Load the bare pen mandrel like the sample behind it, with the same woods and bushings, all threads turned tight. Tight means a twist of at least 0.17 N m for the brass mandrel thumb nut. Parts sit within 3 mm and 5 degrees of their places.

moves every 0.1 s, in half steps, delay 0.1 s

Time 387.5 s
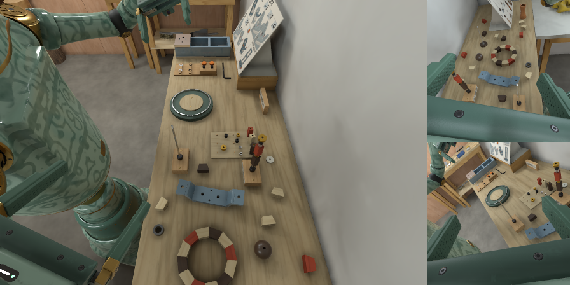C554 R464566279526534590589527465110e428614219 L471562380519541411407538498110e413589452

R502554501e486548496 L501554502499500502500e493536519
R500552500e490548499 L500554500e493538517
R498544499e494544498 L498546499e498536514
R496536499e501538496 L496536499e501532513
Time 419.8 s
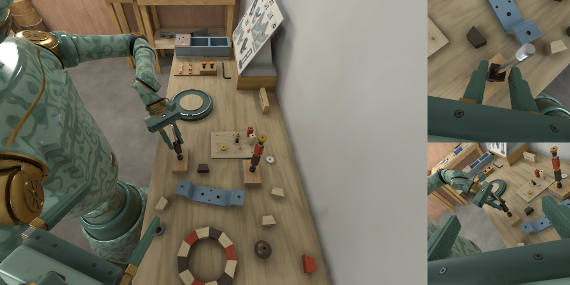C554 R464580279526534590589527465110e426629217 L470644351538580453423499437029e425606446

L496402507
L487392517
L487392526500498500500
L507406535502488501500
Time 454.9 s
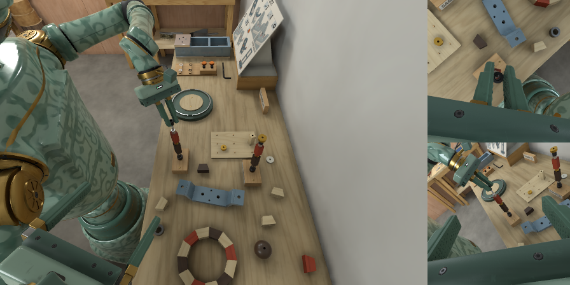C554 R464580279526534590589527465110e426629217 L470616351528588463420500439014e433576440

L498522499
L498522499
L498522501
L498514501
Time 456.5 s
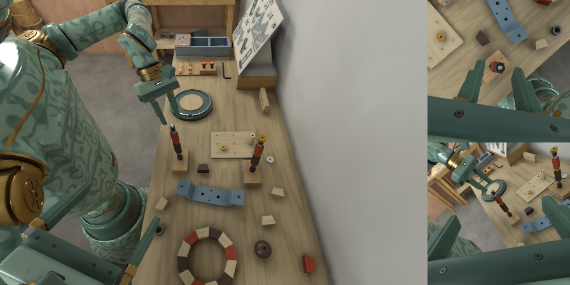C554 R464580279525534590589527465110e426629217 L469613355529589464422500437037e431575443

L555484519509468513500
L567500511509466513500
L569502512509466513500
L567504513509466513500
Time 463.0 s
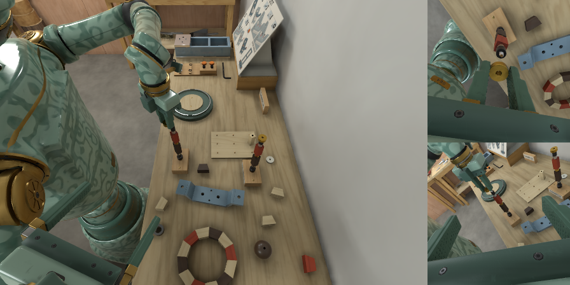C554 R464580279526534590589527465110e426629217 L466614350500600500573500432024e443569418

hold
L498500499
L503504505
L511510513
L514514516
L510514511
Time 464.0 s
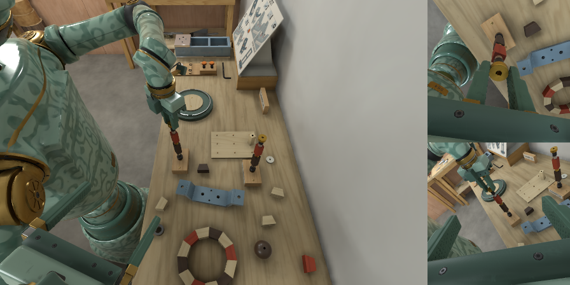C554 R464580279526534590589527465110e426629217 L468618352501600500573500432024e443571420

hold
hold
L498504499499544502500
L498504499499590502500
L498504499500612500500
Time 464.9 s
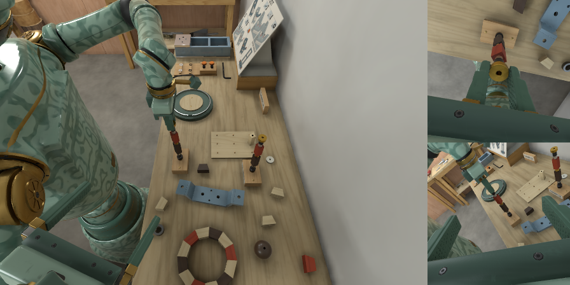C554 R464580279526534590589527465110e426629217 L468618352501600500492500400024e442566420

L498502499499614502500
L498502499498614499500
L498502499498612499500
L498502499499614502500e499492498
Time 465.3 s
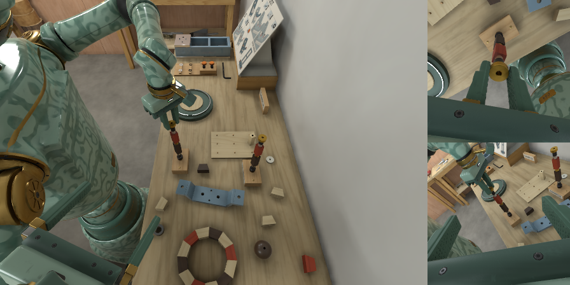C554 R464580279526534590589527465110e426629217 L468619352500600500423500437024e441562420

L498502499499612502500
L498502499500614500500
L498502499500612500500
L498502499499612502500
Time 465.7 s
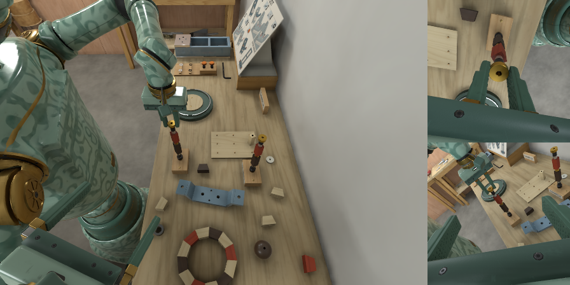C554 R464580279525534590589527465110e426629217 L468619352500600500401500512024e440560419

L496502499499612502500
L496502499500614500500
L496502499500612500500
L496502499499614502500
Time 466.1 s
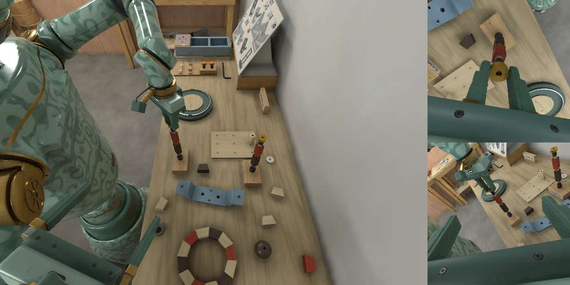C554 R464580279525534590589527465110e426629217 L469619352500600500440500580024e440557419

L496502501499614502500
L498502501499612502500
L498502501500604500500
L498502501500568500500
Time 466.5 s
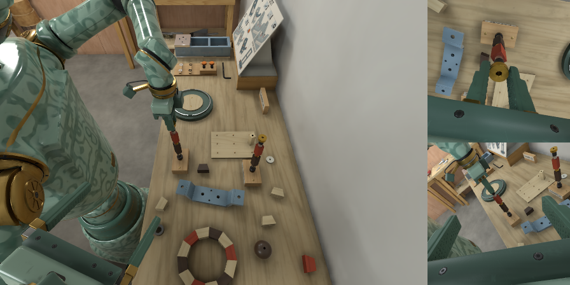C554 R464580278526534590589527465110e426629217 L469619352500600500516500599024e439555418

L498502501502528501500
hold
hold
L498502501500486500510
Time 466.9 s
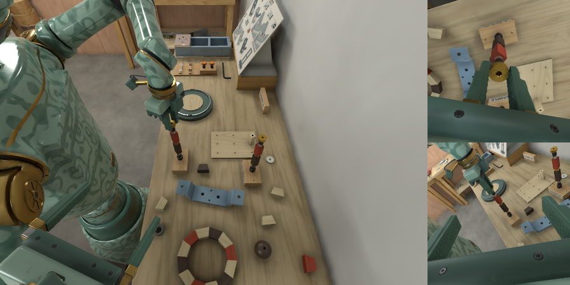C554 R464580278526534590589527465110e426629217 L469619352500600500545500589024e439555418

L498502501500468500507
L498500501500434500500e503510503
L498498499500402500500
L498498499500386500500
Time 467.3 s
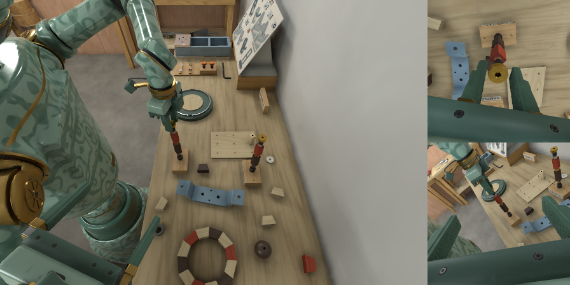C554 R464580279525534590589527465110e426629217 L468619352500600500523500597031e439556418

L500500500500386500500
L500498500500386500500
L500498500500384500500
L498500499500384500500
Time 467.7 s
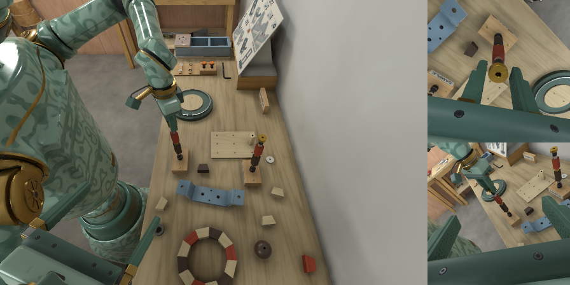C554 R464580279526534590589527465110e426629217 L468619352500600500445500583031e440557419

L498500499502384501500e505518503
L498500499502386501500
L500498500501386498500
L500498500501384498500
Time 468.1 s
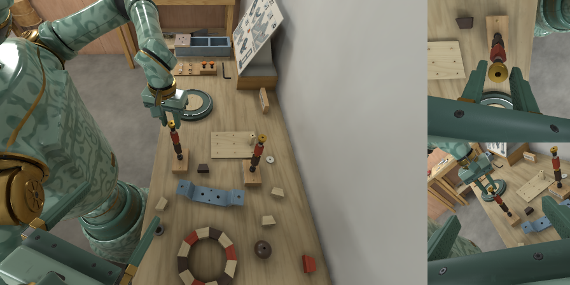C554 R464581279526534590589527464110e426629217 L468619352499600500401499515031e441560419

L498500501500384500500
L500500500500386500500
L500500500500384500500
L500498500502384501500
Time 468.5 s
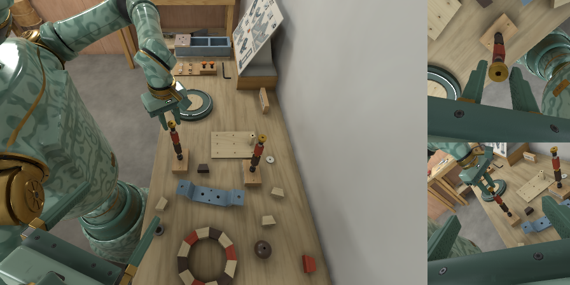C554 R464580279526534590589527465110e426629217 L468619352500600499422500437031e441563420

L498500499502386499500e506522500
L498500499501384498500
L498500499500384500500
L499498502500384500500
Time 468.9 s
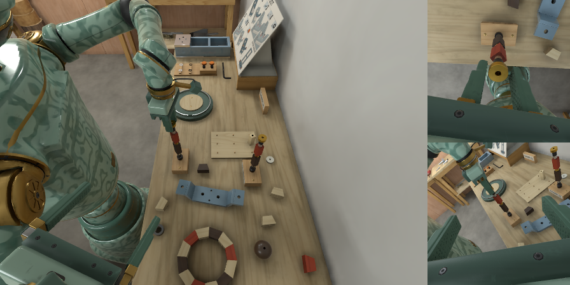C554 R464581279526534590589527464110e427629217 L468619352501600500494500400031e442567420

L500500500500384500500
L500498500500384500500
L498500499502384501500
L498500499502386501500
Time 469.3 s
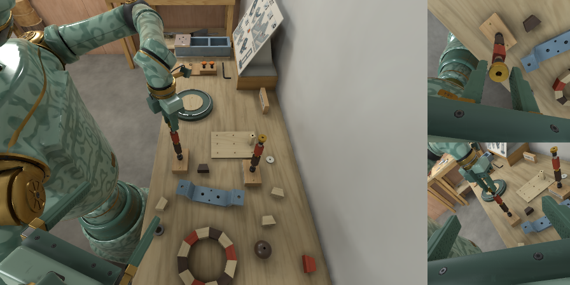C554 R464580279526534590589527465110e427629217 L468619352500600500570500429031e443571420

L498500499501386498500
L500498500501384498500e505532495
L500498500500384500500
L498500499500386500500
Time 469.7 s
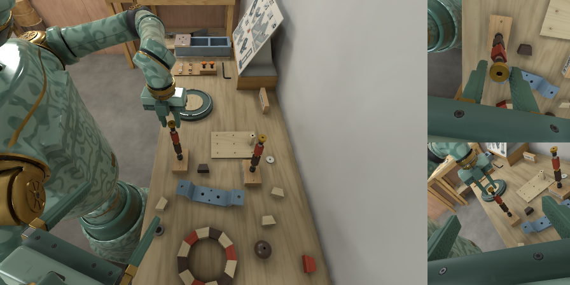C554 R464580279526534590589527465110e426629217 L468619352500600500600499504031e444576420

L498500499500394500500
L498500499500432500500
L500500500500472500500
hold
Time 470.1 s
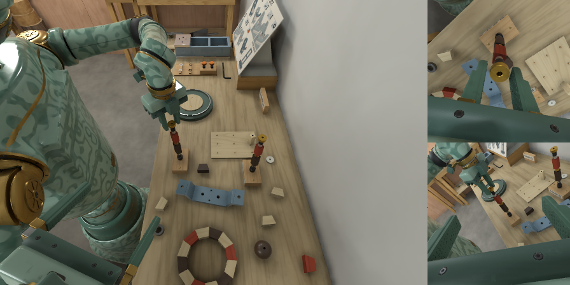C554 R464581279525534590589527465110e426629217 L468619352500600500574500567031e445581419

hold
L498498501500502500493
hold
hold
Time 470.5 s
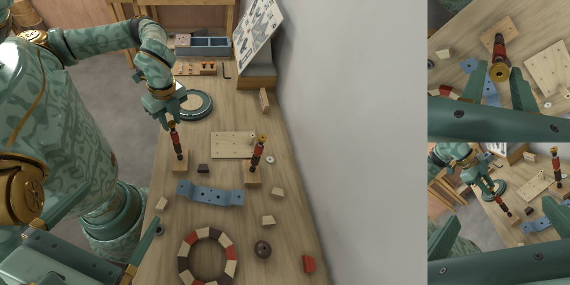C554 R464580279526534590589527465110e426629217 L468619352500600500573500569025e445581419

L498500499500500500493
hold
hold
L498500499500508500500
L498500499500544500500
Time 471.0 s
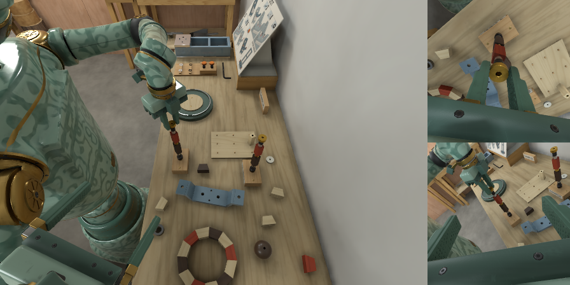C554 R464580279526534590589527465110e426629217 L468619352500600500573500569024e445581419

L498500499500584500500
L498500499500606500500
L498500499502610501500
L498500499502610501500
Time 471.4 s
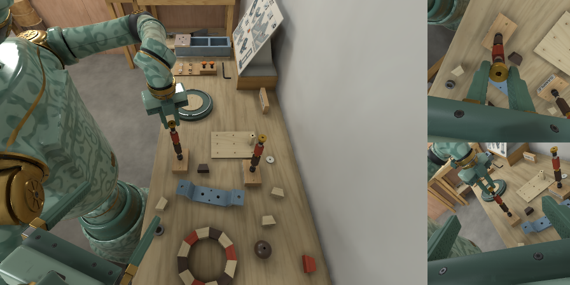C554 R464580279525534590589527465110e426629217 L468619352500600500597500526024e444577420

L498500499500610500500
L498500499499612502500
L498500499499612502500
L498500499500610500500e496482501
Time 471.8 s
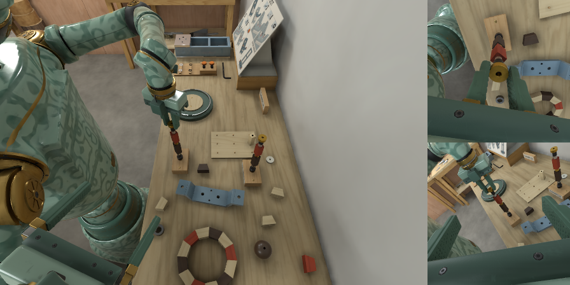C554 R464580279525534590589527465110e426629217 L469619352500600500586500449024e443571420

L498500499500610500500
L498500499500610500500
L498500499500610500500
L498500499500610500500
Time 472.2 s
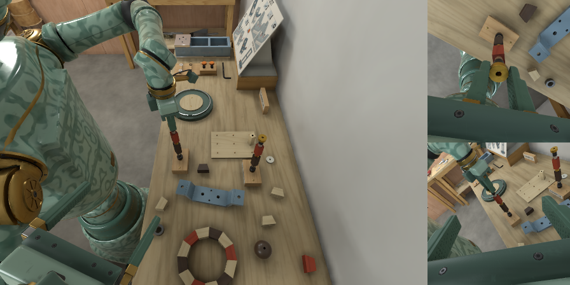C554 R464580279525534590589527465110e426629217 L468619352500600500523500403024e442567420

L498500499499610502500
L498500499499612502500e498492501
L498500499498612499500
L498500499498610499500
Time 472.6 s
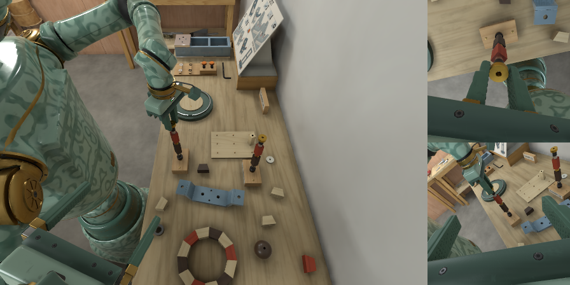C554 R464580279525534590589527465110e426629217 L468619352500600500447500415024e442563419

L498500499499610502500
L498500499499610502500
L498500499500610500500
L498500499500610500500
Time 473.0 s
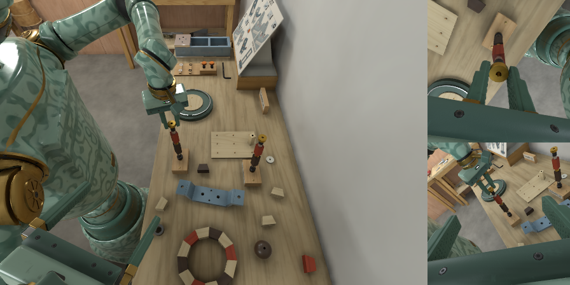C554 R464580279526534590589527465110e426629217 L468619352500600500402500478024e441561419

L498500499500612500500
L498500499499610502500
L498500499499612502500
L498500501499610502500
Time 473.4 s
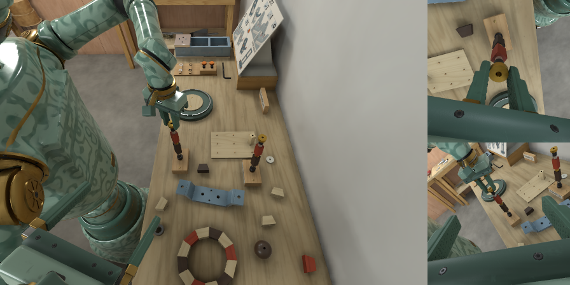C554 R464580279526534590589527465110e426629217 L468619352500600500416500555024e440558419

L498500501500612500500
L498500501500610500500
L498500501500612500500
L498500501499612502500
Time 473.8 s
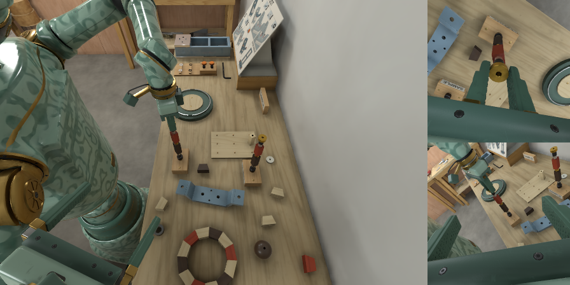C554 R464580278526534590589527465110e426629217 L468619352500600500480500598024e439556418

L498500501499602502500
L498500501500566500500
L498500501500526500500
hold
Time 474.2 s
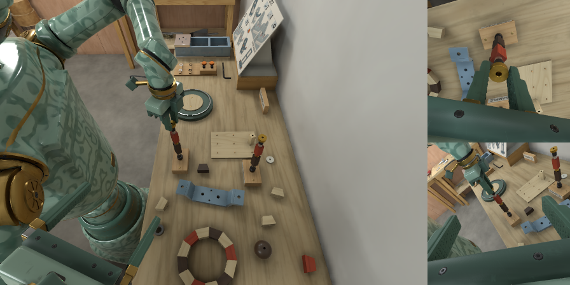C554 R464580278526534590589527465110e426629217 L468619352500600500546500589024e439554418

L498500501500500500500
L498500501500498500510
L498500501500486500507
L500500500500468500500e504510501
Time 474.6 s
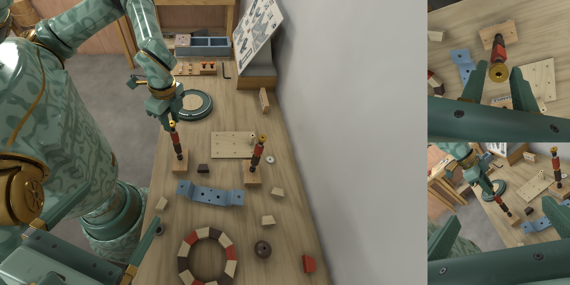C554 R464580279525534590589527465110e426629217 L468619352500600500547500588034e439554418

L500498500500434500500
L500498500500402500500
L500498500502388501500
L498500499500386500500
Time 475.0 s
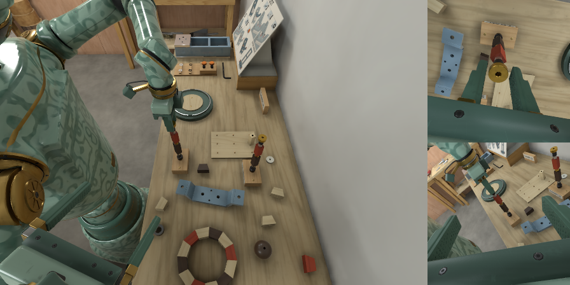C554 R464580279526534590589527465110e426629217 L468619352500600500496500600031e439556418

L498500499500384500500
L500498500500384500500
L500498500501384498500
L498500499502386499500
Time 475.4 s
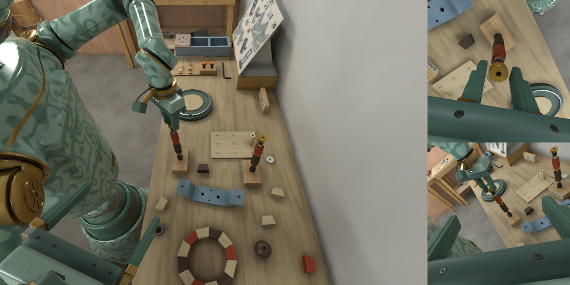C554 R464580279526534590589527465110e426629217 L468619352499600500424500565031e440558419

L498500501500384500500e505518505
L500498500500384500500
L500500500500384500500
L500500500500384500500
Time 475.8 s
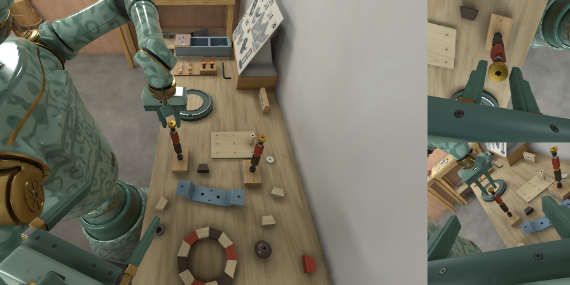C554 R464580279526534590589527465110e426629217 L468619352500600500401500487031e441560419

L498498499500384500500
L500498500502384499500
L500500500502384499500
L498500499500386500500e506522502
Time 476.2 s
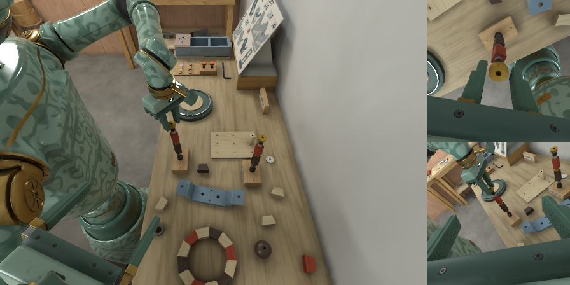C554 R464580279526534590589527465110e426629217 L468619352500600500443500418031e441563419

L498500501500384500500
L499500502500386500500
L500498500501384498500
L498498499501384498500
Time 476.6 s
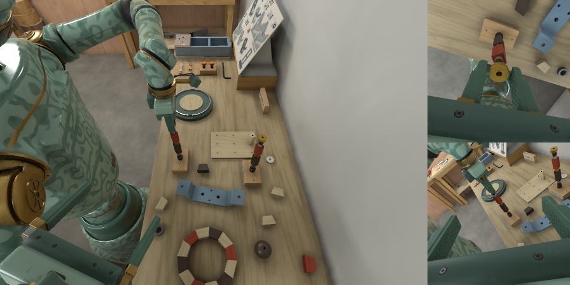C554 R464580279526534590589527464110e427629217 L468619352500600500521500402031e442567420

L498500499502384501500
L500500500502384501500e507528496
L500500500500384500500
L498498499500386500500
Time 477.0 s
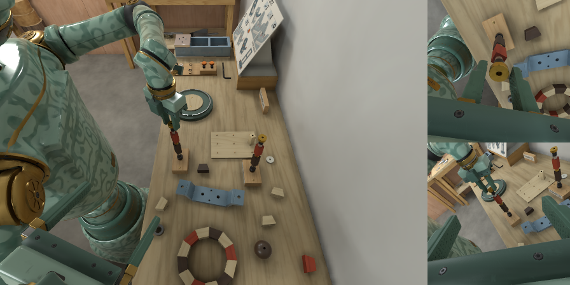C554 R464580279526534590589527465110e427629217 L468619352500600500587500451031e443571420

L498498499500386500500
L498500499500386500500
L500500500502384499500
L500500500502394501500
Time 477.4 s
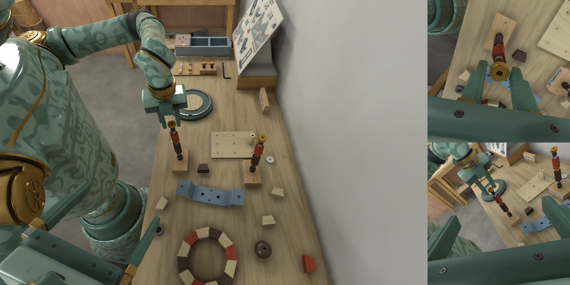C554 R464580279526534590589527465110e426629217 L468619352500600500595500531031e444576420

L498498499500430500500
L498500499
hold
hold
